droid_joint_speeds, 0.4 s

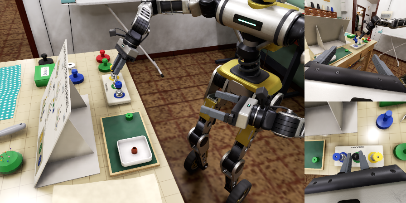R joints 59 69 -63 117 -130 76 62, 494 -331 107, 55 -13 -82, -24 -97 0, 22. L joints 12 29 -1 111 -75 68 -64, 434 121 181, 27 -96 -7, -96 -25 -14, 110. Torso joints 448. Base. Camera 973 441 656, -52 -58 -63, -75 66 2

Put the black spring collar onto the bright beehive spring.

[-0.02, 0.00, -0.01, 0.00, -0.02, -0.02, 0.01, 0.87, 0.00, 0.00, 0.00, 0.00, 0.00, 0.00, 0.00, 0.00, 0.000, 0.000, 0.000, 0.000]
